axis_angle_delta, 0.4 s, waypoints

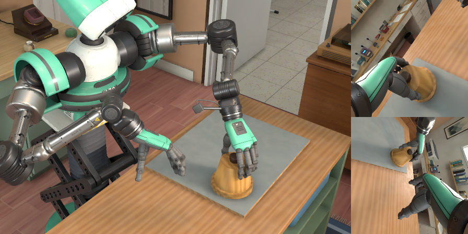R 519 -177 1040, 30 -16 -94, 49 87 1, 93, tips 15 -8 124, 21 98 127, 4 102 125, -12 102 122, -27 100 104. L 590 62 971, -1 -1 -100, -94 35 1, 83, tips 17 4 125, 22 -94 126, 4 -94 125, -12 -88 122, -28 -91 108. Base. Camera 1216 -888 1877, -56 62 -55, 73 69 3

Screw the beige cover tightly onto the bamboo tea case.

right position: 0.1 0.0 0.0; rotation: -0.57 0.81 -0.13 0.1; gripper: 9.4; thumb: 0.0 0.0 0.0; index: 0.0 0.4 -0.1; middle: 0.0 0.0 0.0; ring: 0.0 0.0 0.0; little: 0.0 0.1 0.0
left position: 0.2 0.4 -0.4; rotation: -0.02 -0.01 -1.00 40.5; gripper: 6.9; thumb: -0.3 -3.7 0.0; index: -0.1 2.2 0.0; middle: 0.0 1.2 -0.1; ring: 0.0 0.5 0.0; little: 0.0 0.0 0.0
base: 0.0 0.0 0.0
